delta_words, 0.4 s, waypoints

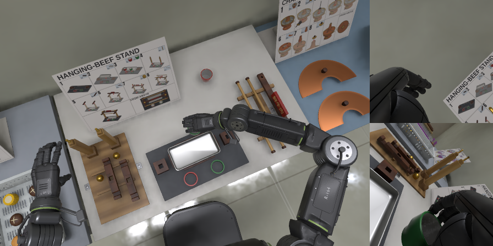R 42 915 252, -26 95 19, -96 -23 -15, 49, tips 14 11 107, 22 72 106, 2 72 105, -10 84 102, -23 83 89. L -331 677 92, -10 80 59, 14 60 -79, 81, tips 13 10 103, 18 -89 104, 3 -89 105, -11 -90 102, -24 -88 86. Base. Camera 1047, 0 96 28, 100 0 0

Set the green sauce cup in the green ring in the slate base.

R right 56 up 5 near 77 tipnear 1 ccw 16 tipright 1 close 15t500515499i500493500m500493499r500500500l500500500 L right 1 away 2 B500500500
